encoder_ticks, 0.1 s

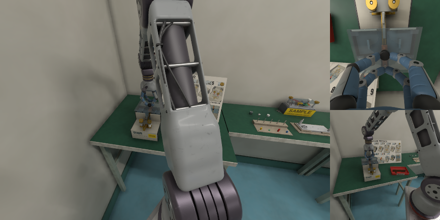R joints 34 32 97 0 50 -63, 759 -326 958, 0 0 -100, 87 49 -1, 18, tips 18 -17 147, 18 17 146, -18 7 143, -18 -6 143. Torso joints 403. Base. Head -50 37. Camera 270 123 1388, 51 -62 -60, -77 -64 0
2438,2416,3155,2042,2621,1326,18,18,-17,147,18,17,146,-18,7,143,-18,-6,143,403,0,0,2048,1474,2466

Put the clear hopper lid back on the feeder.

2438,2417,3156,2042,2623,1326,3,18,-8,144,18,4,141,-18,4,142,-18,-5,142,403,0,0,2048,1475,2466
